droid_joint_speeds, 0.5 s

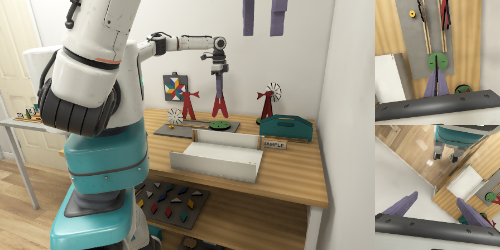R joints 153 8 -130 65 -26 101 -140, 431 -88 1302, 0 0 -100, 0 100 0, 128. L joints 109 59 -117 60 104 -86 -34, 519 526 989, 0 0 -100, 53 85 0, 5. Torso joints 390. Base. Camera 164 -631 1311, 14 92 -37, 98 -17 -7

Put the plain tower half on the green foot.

[0.00, 0.00, 0.00, 0.00, 0.00, 0.00, 0.00, 0.00, -0.07, 0.01, 0.01, 0.00, 0.00, 0.06, 0.00, 1.00, 0.000, 0.000, 0.000, 0.000]
